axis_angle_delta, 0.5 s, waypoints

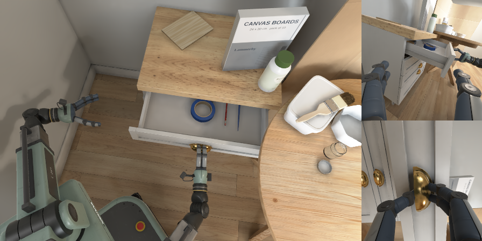R 611 130 24, 64 77 1, -1 -1 100, 11, tips 0 -11 143, 12 17 146, -12 16 144. L 341 525 65, 90 -40 -15, -37 -91 20, 126, tips 0 75 145, 12 -74 147, -12 -74 147. Camera 344 -28 1006, 26 29 -92, 80 -60 4

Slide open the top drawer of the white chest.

right position: -7.1 -7.0 -0.1; rotation: -0.18 0.16 0.97 3.6; gripper: 0.0; thumb: 0.0 1.9 -0.9; index: 0.0 -1.8 -0.7; middle: 0.0 -1.5 -0.4
left position: 0.0 0.0 0.0; rotation: 0.83 0.51 0.22 0.1
